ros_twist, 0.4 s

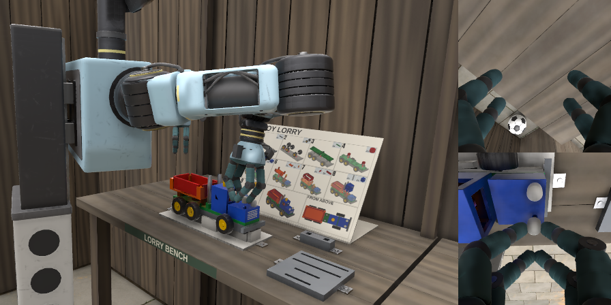R 320 -162 125, -20 -6 -98, 29 -96 0, 11, tips 18 -14 131, 19 13 132, -19 6 131, -19 -6 131. L 362 330 160, 0 0 -100, -41 -91 0, 70, tips 18 43 131, 19 -43 131, -19 -43 131, -19 43 131. Base. Camera -141 -899 389, 49 85 -18, 87 -49 4

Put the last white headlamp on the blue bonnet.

right_twist: {linear: {x: -0.003, y: -0.005, z: -0.021}, angular: {x: 0.00, y: 0.00, z: 0.00}}
right_gripper: {position: 0.000}
right_thumb: {thumb_x: 0.000, thumb_y: 0.000, thumb_z: 0.000}
right_index: {index_x: 0.000, index_y: 0.000, index_z: 0.000}
right_middle: {middle_x: 0.000, middle_y: 0.000, middle_z: 0.000}
right_ring: {ring_x: 0.000, ring_y: 0.000, ring_z: 0.000}
left_twist: {linear: {x: 0.000, y: 0.000, z: 0.000}, angular: {x: 0.00, y: 0.00, z: 0.00}}
left_gripper: {position: 0.071}
left_thumb: {thumb_x: 0.000, thumb_y: 0.000, thumb_z: 0.000}
left_index: {index_x: 0.000, index_y: 0.000, index_z: 0.000}
left_middle: {middle_x: 0.000, middle_y: 0.000, middle_z: 0.000}
left_ring: {ring_x: 0.000, ring_y: 0.000, ring_z: 0.000}
cmd_vel: {linear: {x: 0.000, y: 0.000}, angular: {z: 0.000}}
